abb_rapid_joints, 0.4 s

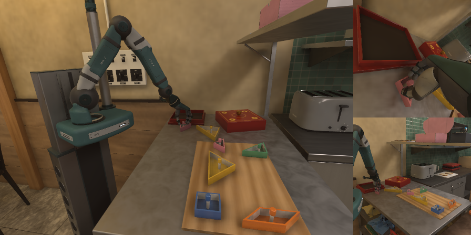R joints -65 28 125 -10 0, 257 461 43, 0 0 -100, 42 91 0, 37, tips 15 19 124, 21 70 125, 4 72 125. Torso joints 688. Base. Camera 866 -381 431, -58 74 -32, 79 61 -4
MoveAbsJ [-65.1,28.5,124.7,-10.0,0.0], vmax, fine, tool0;
g_MoveTo 37.0;
Set_thumb [15.4,19.1,124.1];
Set_index [21.4,70.4,125.3];
Set_middle [4.3,71.8,125.4];
Set_torso [687.6];
Set_base [0.0,0.0,0.0];

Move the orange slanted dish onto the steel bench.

MoveAbsJ [-65.1,28.1,124.7,-9.7,0.0], vmax, fine, tool0;
g_MoveTo 39.2;
Set_thumb [15.5,19.8,124.4];
Set_index [21.3,73.9,125.6];
Set_middle [4.4,74.1,125.2];
